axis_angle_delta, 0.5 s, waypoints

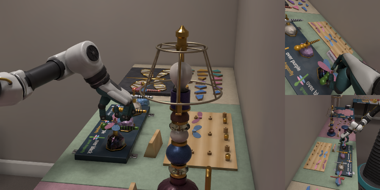R 367 -409 92, -3 12 -99, 75 -65 -10, 10, tips 18 29 107, 18 65 108, 7 43 74, -10 40 65, -22 40 58. Base. Camera -429 -1169 526, 73 61 -30, 64 -77 0

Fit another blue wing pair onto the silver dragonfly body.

position: -0.1 0.0 2.6; thumb: 0.0 0.0 0.0; index: 0.0 0.0 0.0; middle: 0.0 0.1 -0.1; ring: 0.0 0.0 0.2; little: 0.1 -0.1 0.2
base: 0.0 0.0 0.0
